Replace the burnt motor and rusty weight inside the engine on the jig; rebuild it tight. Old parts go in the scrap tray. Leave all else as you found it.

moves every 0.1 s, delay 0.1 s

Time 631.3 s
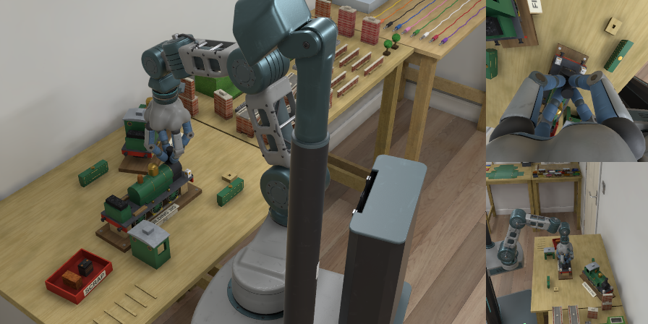C537 R447745587500600500547500412016t500483658i517500658m500518657r483500658e500659543

R500500500500526500500t500503499i496500498m500497499r504500498
R500500500500540500500t500507496i488500494m500490495r510500494
R500500500500552500500t500512494i482500490m500484491r517500490
R500500500500558500500t500512493i481500489m500483490r519500489
R500500500500559500500r518500490
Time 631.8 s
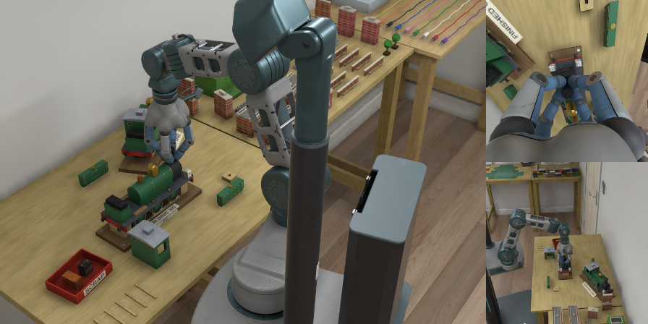C537 R447745587500600500483500401012t500485657i516500657m500516657r485500658e501659543

R499499500500559500500i482500490
R499499500500559500500
R499499500500559500500e501501500
R499499500500560500500
R500499500500560500500
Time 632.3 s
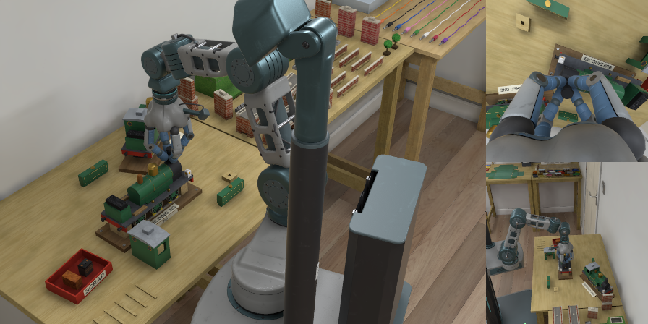C537 R447745587500600500406500466012t500485657i516500657m500516657r485500657e500658543

R499499500500559500500
R499499500500559501500
R500500500500560501500
R500500500500560500500
R500499500500559500500e500501501
